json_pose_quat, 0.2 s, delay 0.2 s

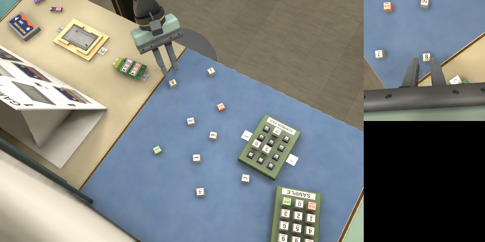R 303 -314 58, 41 -26 -88, -53 -85 0, 18. Base. Camera 673 -671 822, -31 29 -90, 83 54 -11
{"arm": {"position": [0.303, -0.314, 0.058], "rotation": [0.069, 0.931, -0.268, 0.239], "gripper": 0.018}, "base": [0.000, 0.000, 0.000]}

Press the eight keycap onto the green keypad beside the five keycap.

{"arm": {"position": [0.297, -0.313, 0.050], "rotation": [0.069, 0.931, -0.272, 0.233]}}
